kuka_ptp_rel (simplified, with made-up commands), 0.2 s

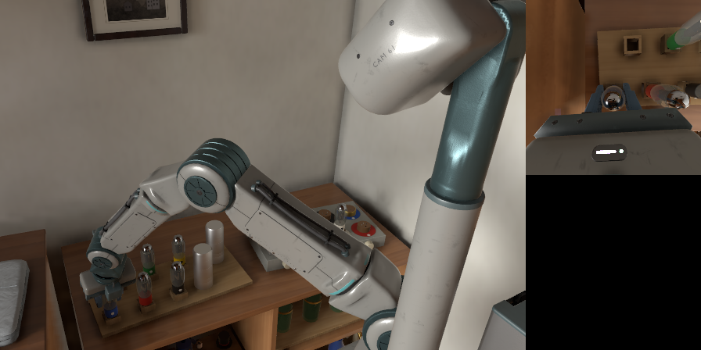R joints -41 53 -6 86 -21 24 53, 603 359 72, 37 1 -93, 5 -100 1, 35. Torso joints 495. Base. Camera -322 501 921, 74 -44 -50, -50 -87 3

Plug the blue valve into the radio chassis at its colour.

PTP_REL {A1 0.04, A2 -0.41, A3 0.07, A4 0.10, A5 0.04, A6 0.29, A7 -0.13}
GRIP(24.9)
